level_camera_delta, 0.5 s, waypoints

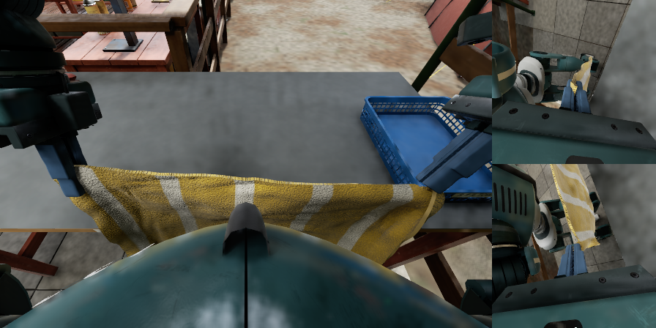R 227 201 134, -51 79 -35, 13 47 87, 3. L -221 223 140, 0 91 -42, 0 42 91, 3. Base. Head 0 52. Camera 1241, 0 79 62, 100 0 0

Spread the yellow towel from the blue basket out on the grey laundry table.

R499503506499500499497 L499503505500500500497 B500500500
